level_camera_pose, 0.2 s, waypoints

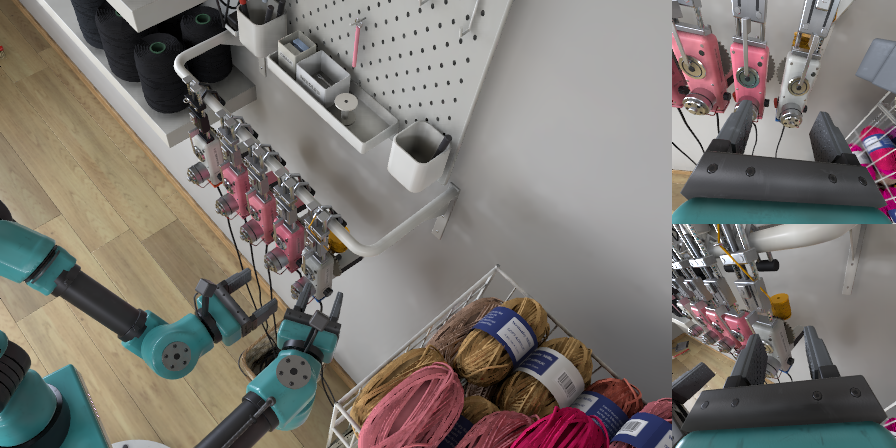R 31 966 451, 28 9 95, 96 -1 -29, 46. L -87 1035 493, 75 6 65, 66 0 -76, 70. Camera 2321, 5 85 53, 100 -6 0
R508742363528509595596499471046 L478759373575506565566500424070

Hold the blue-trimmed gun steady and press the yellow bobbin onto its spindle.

done
